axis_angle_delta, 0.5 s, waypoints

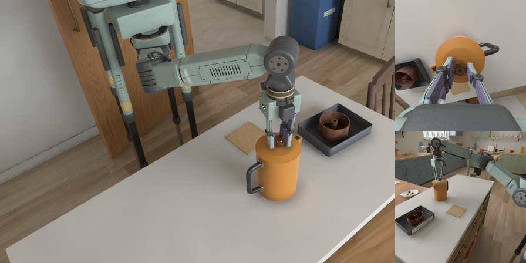R 822 128 194, 0 0 -100, -14 -99 0, 28. Base. Camera 1391 -292 854, -71 25 -66, 42 90 -12

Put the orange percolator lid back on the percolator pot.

position: 0.0 0.0 -0.1; gripper: 4.6
base: 0.0 0.0 0.0
